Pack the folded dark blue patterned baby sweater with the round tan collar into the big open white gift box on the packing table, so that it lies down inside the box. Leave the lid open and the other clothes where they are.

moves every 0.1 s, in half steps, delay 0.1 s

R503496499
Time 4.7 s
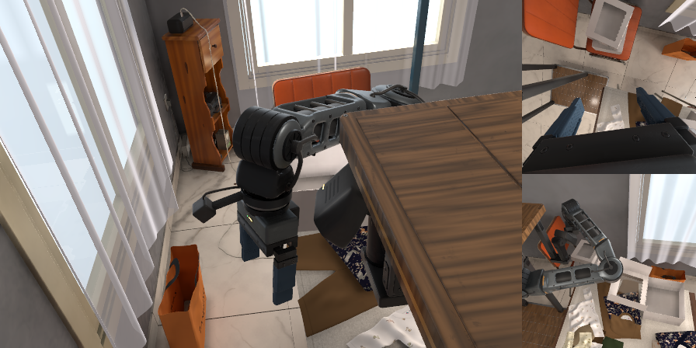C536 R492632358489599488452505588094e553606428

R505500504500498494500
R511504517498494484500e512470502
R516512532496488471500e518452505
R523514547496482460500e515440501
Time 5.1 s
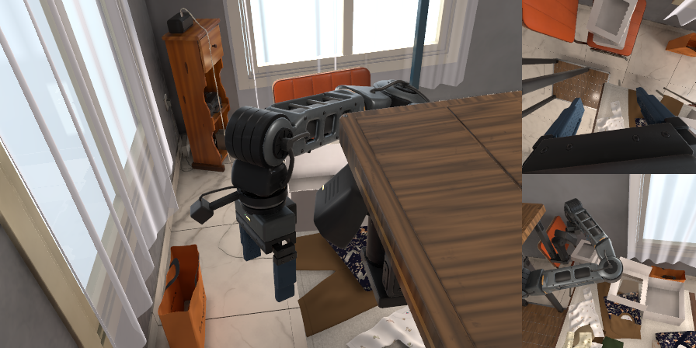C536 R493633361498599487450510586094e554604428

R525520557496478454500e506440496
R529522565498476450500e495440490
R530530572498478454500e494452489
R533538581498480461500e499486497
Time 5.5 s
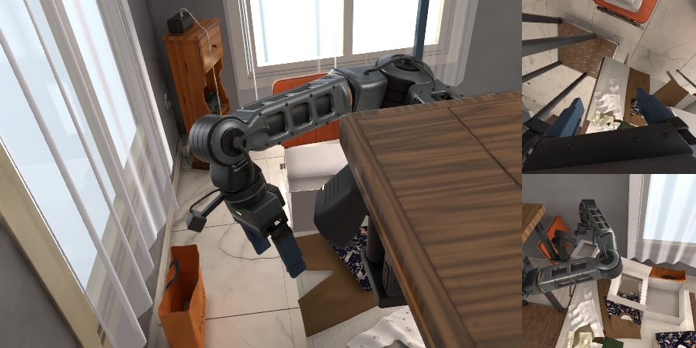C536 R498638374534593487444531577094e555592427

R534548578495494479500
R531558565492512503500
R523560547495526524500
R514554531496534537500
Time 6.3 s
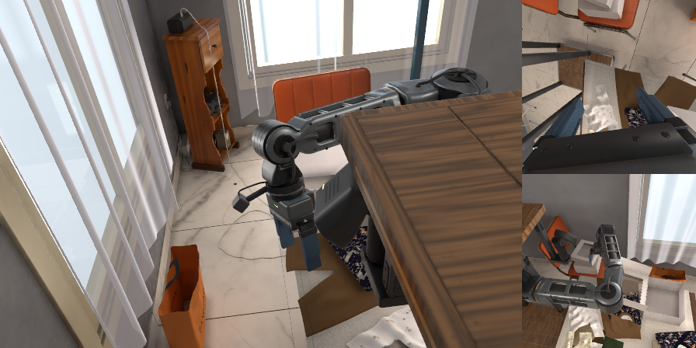C536 R506660393507596474457526586094e584604435

R505528508503530548500
R505526508503528548500
R506526507504526551500
R509526505504524551500e619604454
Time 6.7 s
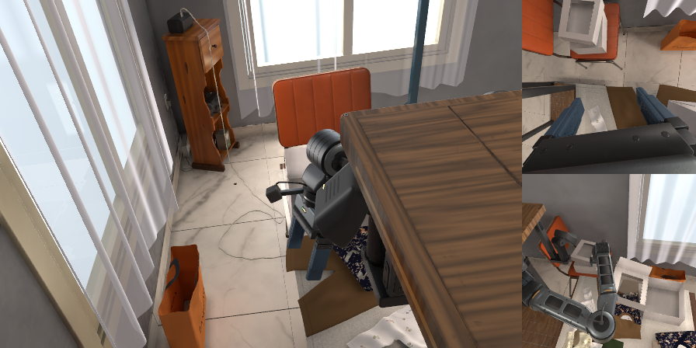C536 R507667395468592479470512595094e608617433

R510522506506524552500
R511522504506522552500
R516520504506520552500
R518518503505518553500
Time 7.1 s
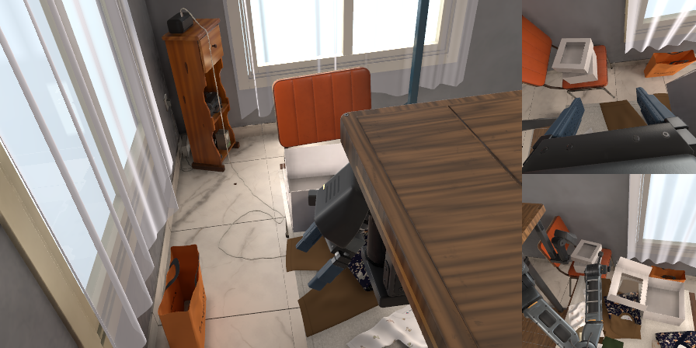C536 R509672396433574490484499599094e632640420

R525516503503516555500
R530516501500514556500
R537512499494512554500e589530374
R543510499486510553500e583476418
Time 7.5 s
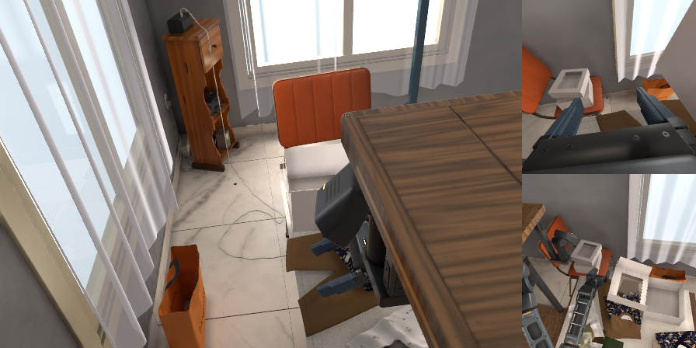C536 R515676397409541500497494600094e654663390

R545506505481512544500e568434475
R539502509477512532500e543396538
R534500511478512524500e512368590
R533498519476516523500e498392578
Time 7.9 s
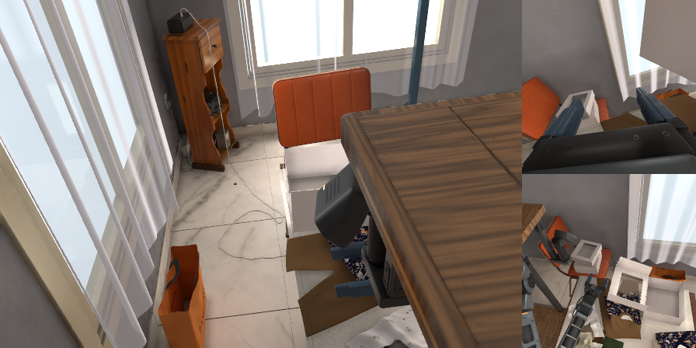C536 R523677398401514504505508600094e668652383

R532494527472524523500e507462516
R529492537468534522500e522538444
R521492547470540516500
R513490550476544512500e511580416
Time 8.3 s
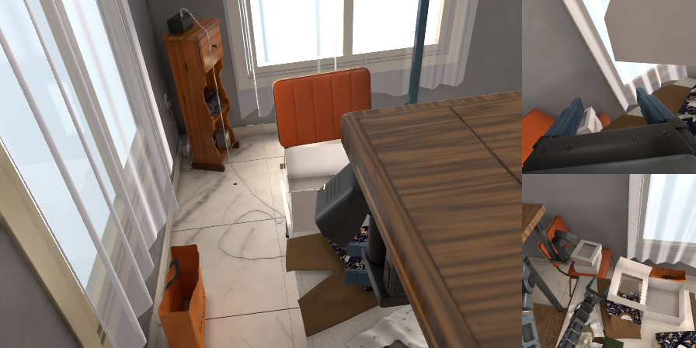C536 R530677405403501523522531592094e670642387

R508494550483546504500e492542476
R510502553487548495500e479516520
R515512551492550486500e472508540
R521518547495552479500
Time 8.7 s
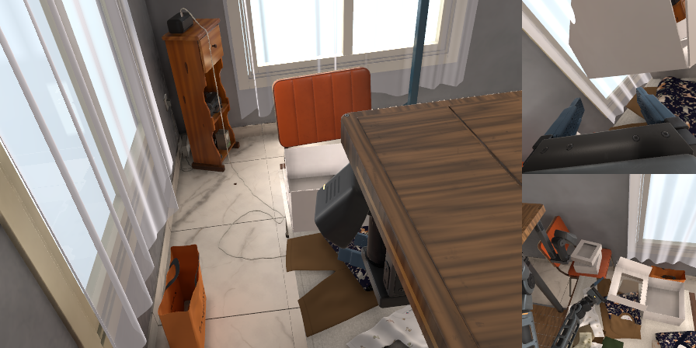C536 R532677416416504554550542576094e669653379

R526522538498550471500
R530526529500546466500
R533528521500542461500
R534528517496540460500
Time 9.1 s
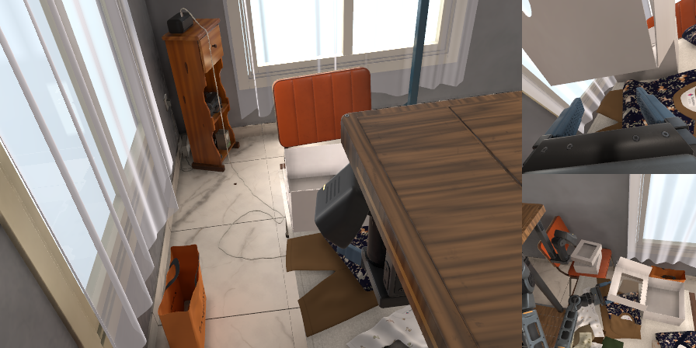C536 R538683424442520579580528552094e662657387

R535528514494538461500
R534524511493536463500
R528518506492530471500
R518512503493522480500
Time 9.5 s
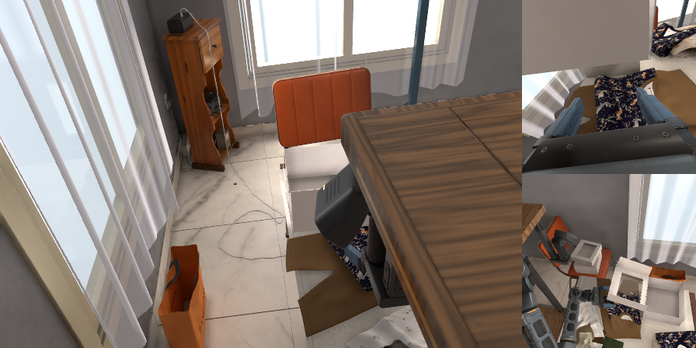C536 R546689427472537588596506528094e652666390

R511504500497512490500
R504498500500504496500
hold
hold
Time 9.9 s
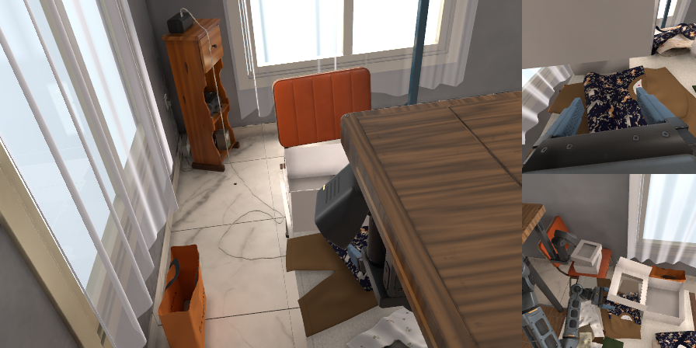C536 R548691427481541589598500521094e647670391

hold
hold
hold
R499494497
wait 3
R483502511
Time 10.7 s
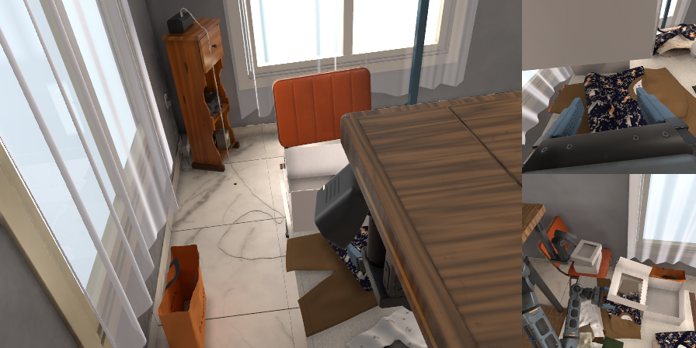C536 R548690427481541589598500521094e647670391

R466508521502502501500e466522504
R454518530e457528507
R455526532e458524508
R467536530
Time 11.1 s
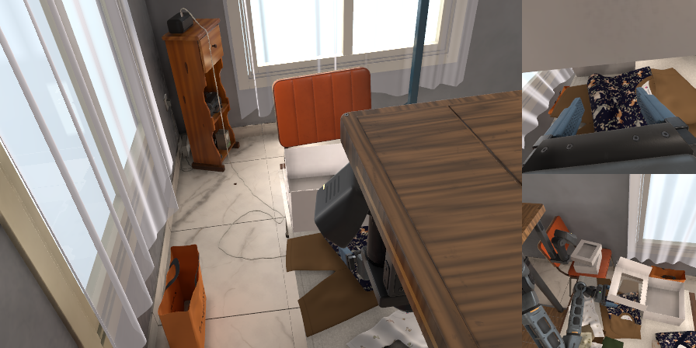C536 R542693431482540590598500520094e641673392

R481542523
R492542516
R496534511
R498518506
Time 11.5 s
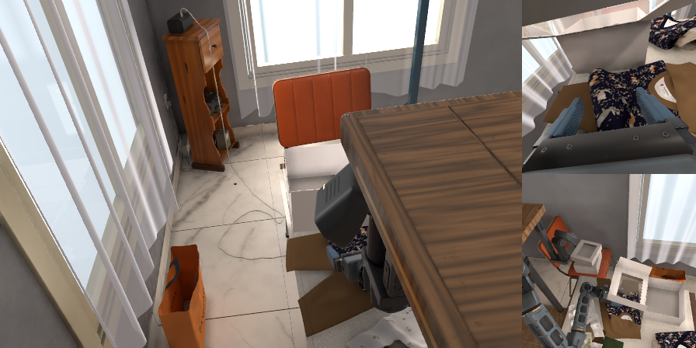C536 R537702437482540590598500520094e637676393

hold
hold
R501498498500500500460
R501498498500500500460
R501498498500500500460
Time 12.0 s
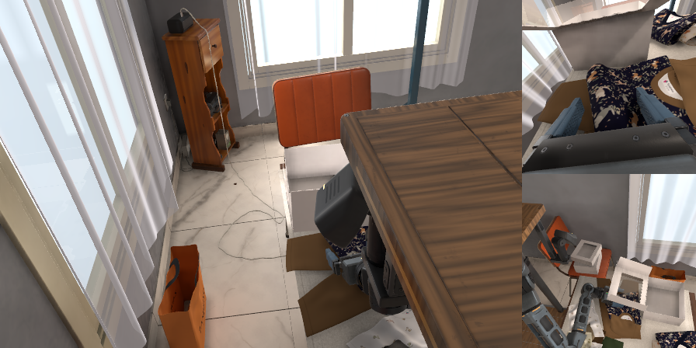C536 R536704438482541590598500520094e636676393

hold
R500498500502500501460
R500498500502500501460
R501498498500500500460
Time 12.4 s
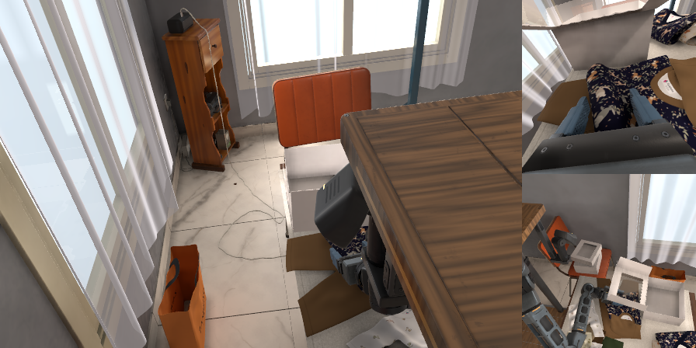C536 R536705438481541590598500520068e636676393

R501496498500500500490
R500496500502500501490
R500498500502500501490
R501498498500500500490
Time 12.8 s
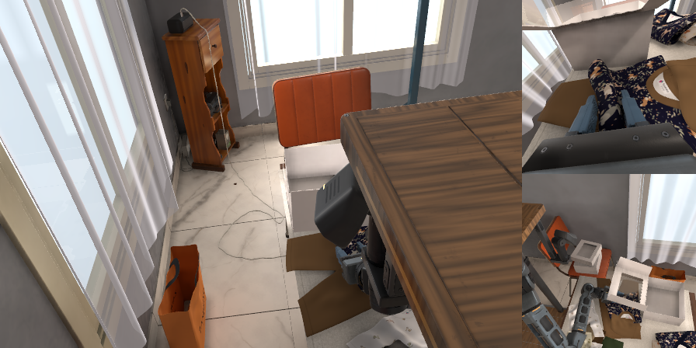C536 R536704438481541590598500520048e636676393

R501498498500500500460
R500496500502500501460
R500496500502500501490
R501498498500500500490
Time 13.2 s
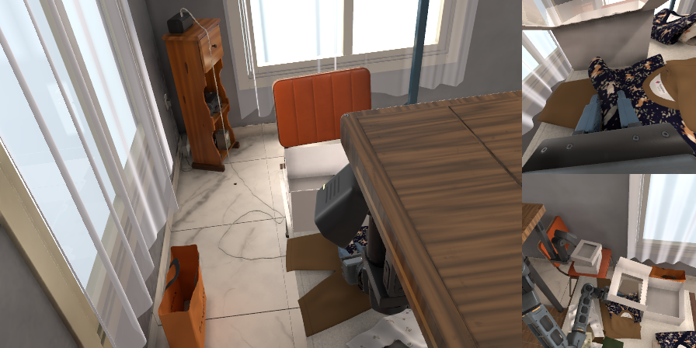C536 R536704438481541590598500520027e636676393

R501498498500500500490
R500498500502500501490
R498496499502500501490
R499498497500500500490
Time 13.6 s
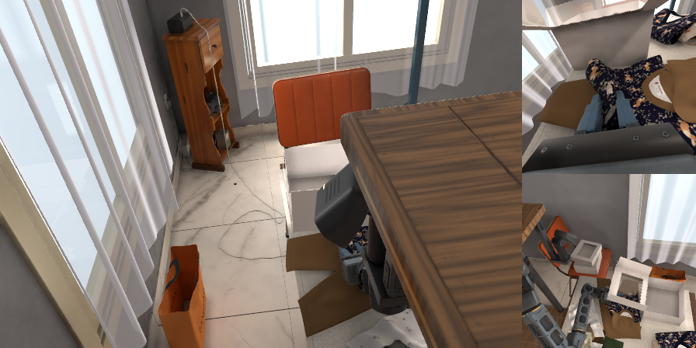C536 R536705438481540590598500520024e637676393

R501498498500500500490
R500498500502500501493
R500498500502500501493
R501498498500500500490
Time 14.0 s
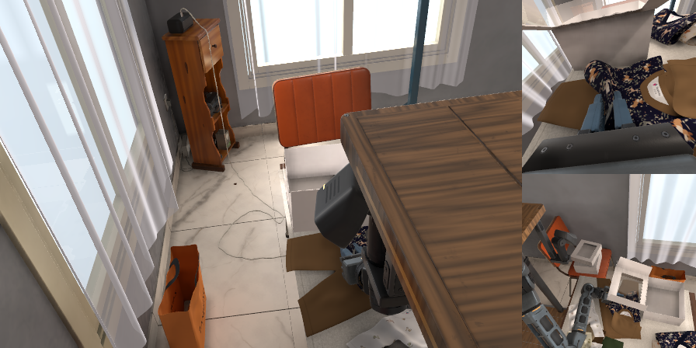C536 R536704438481540590598500520015e636676393

R501498498500500500494
R500498500502500501495
R500498500502500501494
R500498500500500500494
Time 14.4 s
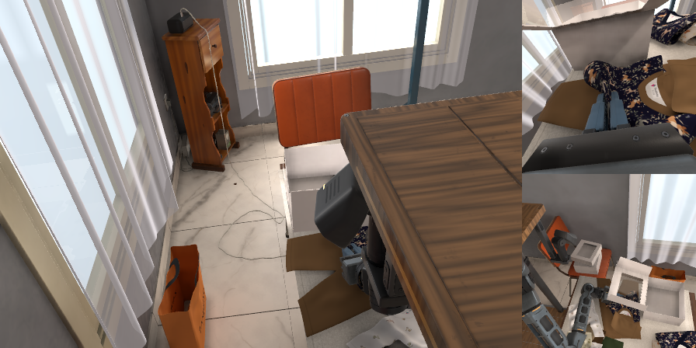C536 R536704438481540590598500520010e636676393

R500498500500500500495
R501498498502500501495
R501498498502500501495
hold
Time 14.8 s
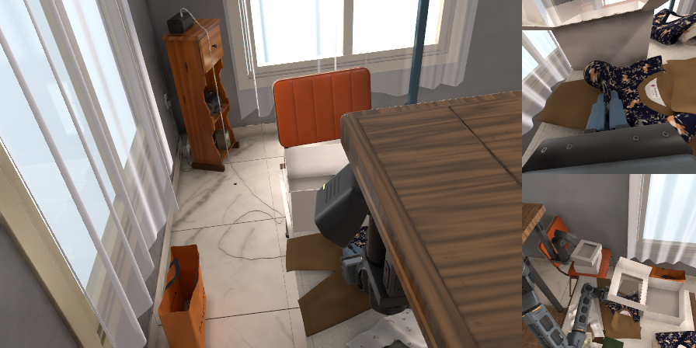C536 R537704438482541590598500520010e636676393

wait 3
R497494492502492501500
R496488483502484501500
R494482472501474503500
R493476463500468504500e546454509
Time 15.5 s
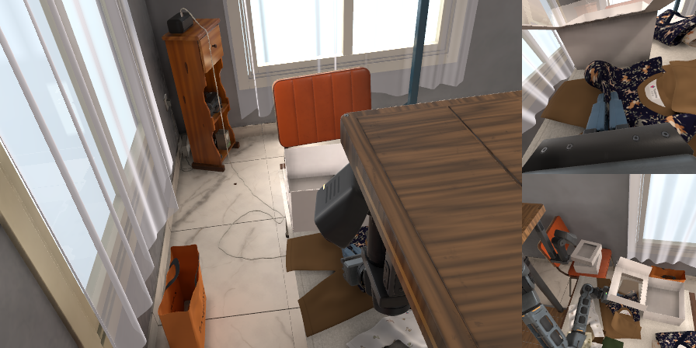C536 R536704436477540589597500525010e638674394

R491474458500464504500e550448511
R491474456501462503500
R491474456501460503500
R491472456500460504500
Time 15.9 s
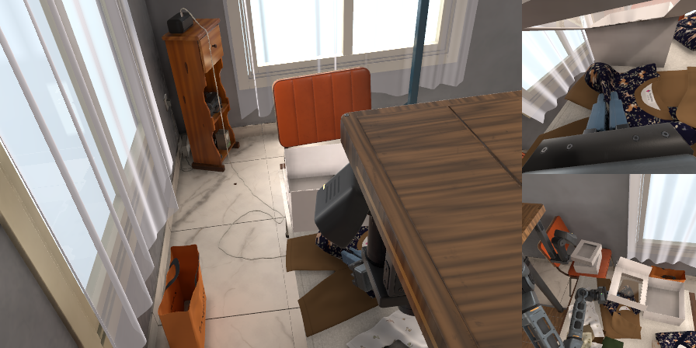C536 R534699428455539581588502548010e648664396

R491470456499462504500
R493468457499462504500
R492468458499460504500
R494468459499460504500
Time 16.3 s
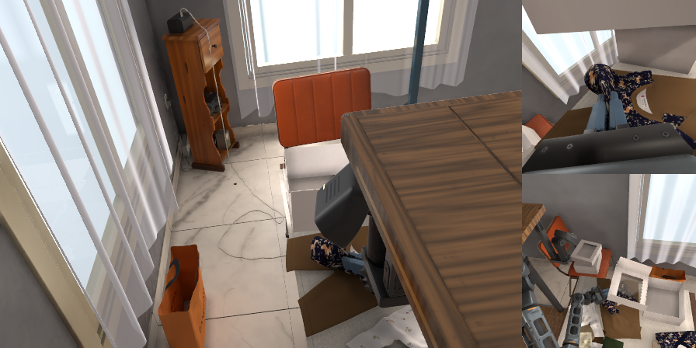C536 R532693419434538565571504570009e656649400

R494466459499462502500
R494462459499462502500
R495460462497462503500
R499456463497462503500
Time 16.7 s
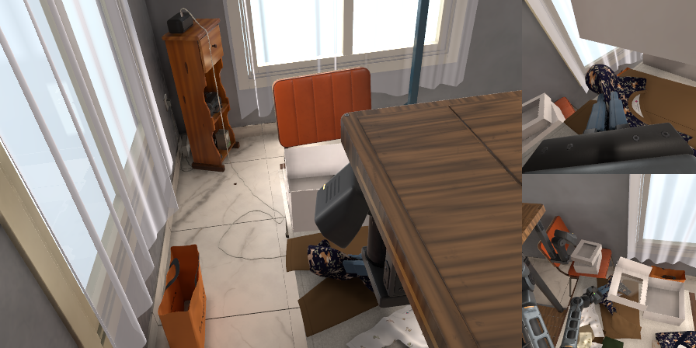C536 R531687411418537544549505587009e661633403

R502450467499460504500
R505444470497460503500
R510436474497464501500
R516430480497466501500
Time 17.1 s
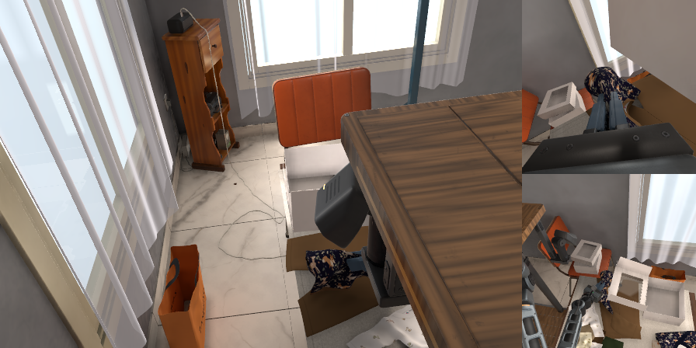C536 R532677404409536518523508597009e666618402

R523426492497472501500
R525426501499478502500
R527426508499486502500
R527424513499490502500
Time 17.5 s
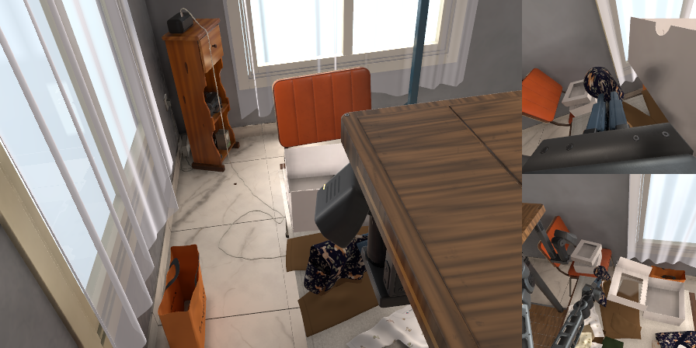C536 R536663401407536499503510599009e672604395

R527420515
R528412517
R526400516502498501500
R522392515e516444453
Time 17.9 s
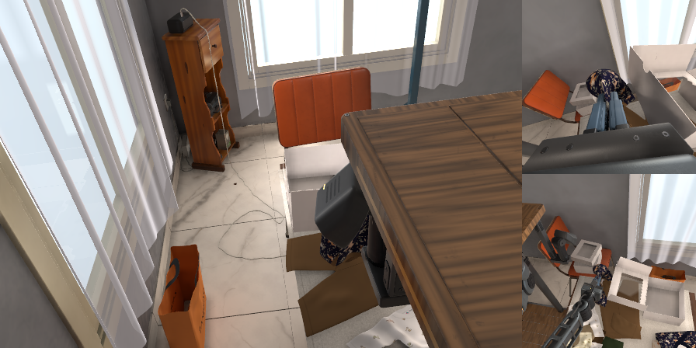C536 R541649404407536495499510599009e678595385

R515386512503500503500e511444455
R510384508503502503500e508446456
R502382505
R498384506503502503500
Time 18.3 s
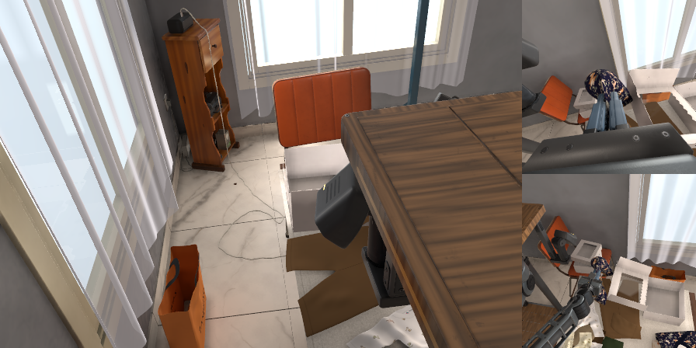C536 R546624407407537496499508600009e680581374

R493386508503502503500
R487392510e494482498
R486412514501502503500e496500511
R490438515
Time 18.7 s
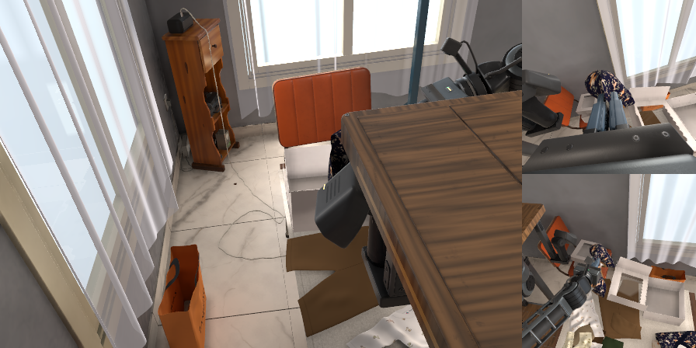C536 R545601409407537498500507600009e679572370

R495466509501500503500
R497486501
hold
hold
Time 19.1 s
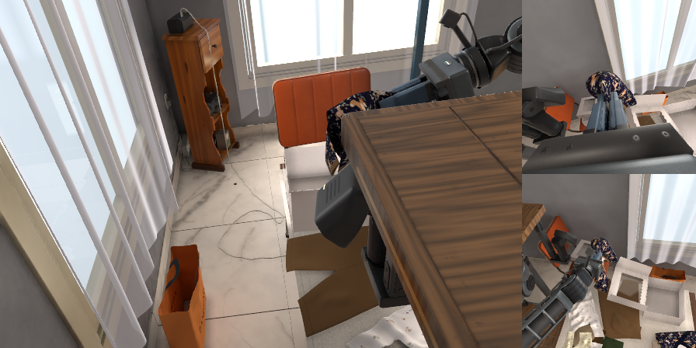C536 R544593411407536498501506600009e678572371

hold
hold
R499498497
hold
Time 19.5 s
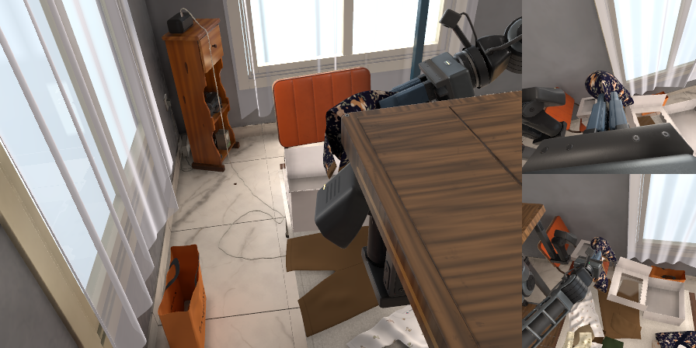C536 R544593411407536498501506600009e678572371

R497498497
hold
R499498497
hold
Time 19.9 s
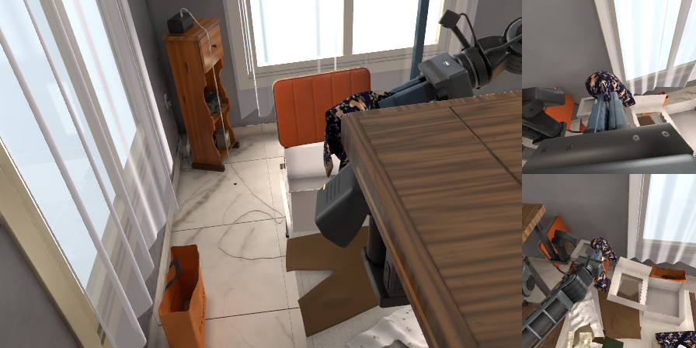C536 R544593411407536498501506600009e678572372

hold
hold
hold
hold
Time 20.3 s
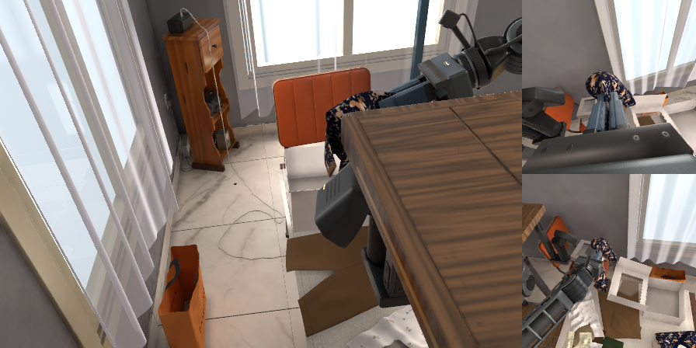C536 R544593412407536498501506600009e678572372

hold
hold
hold
hold
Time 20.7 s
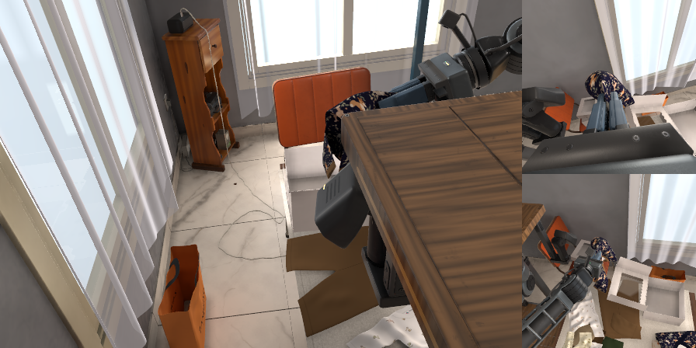C536 R544593412407536498501506600009e678572372

hold
hold
hold
hold
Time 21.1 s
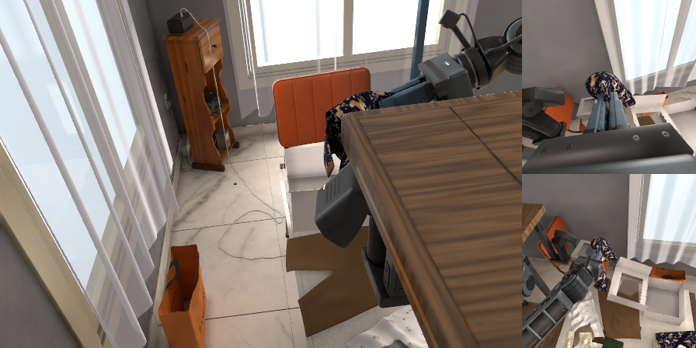C536 R544593412407536498501506600009e678572372

hold
hold
hold
hold
R495488518503498499500
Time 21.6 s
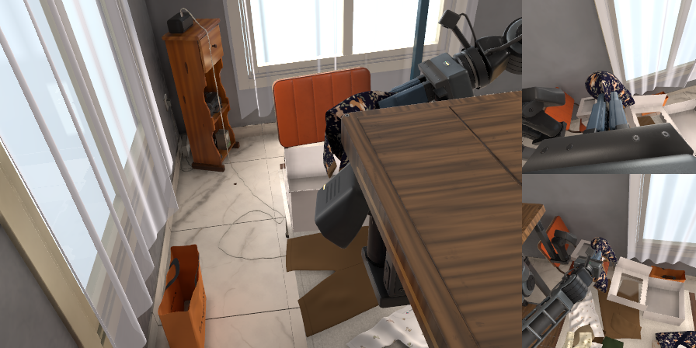C536 R544593412407536498501506600009e678572372

R489480541
R480472567503498497500
R475470587504498495500
R475478599504498495500
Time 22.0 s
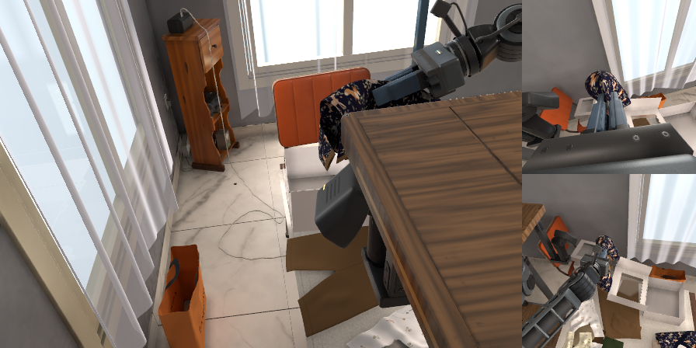C536 R542590420407537498500505600009e675570378

R477492605503498497500e451498571
R479508605503498499500
R479518605503500499500
R481526604504500500500
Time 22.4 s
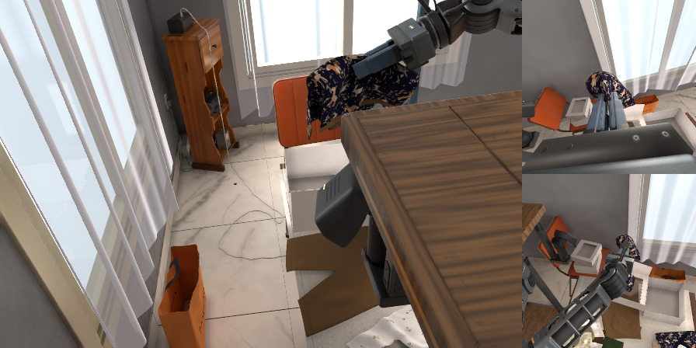C536 R537588442408539496498503600009e665570393

R482530602
R482534602503500499500
R483538601e445534558
R483544599503500499500
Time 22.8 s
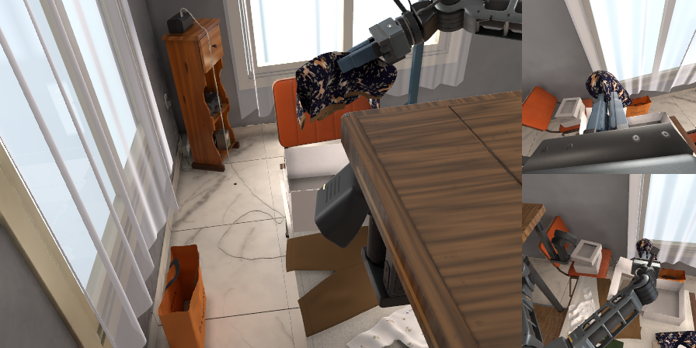C536 R533595465408540497497502600009e654579408

R486550593505500498500
R487560583
R489566573503500499500
R491574557
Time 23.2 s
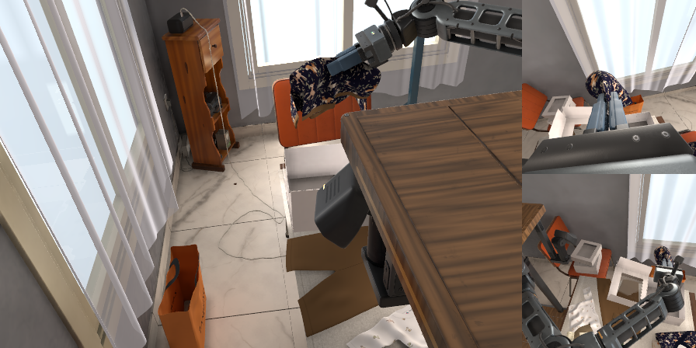C536 R530606485409541497497500600009e642588419

R494582545501500498500
R497588531e476550517
R498592521501500498500
R500592517
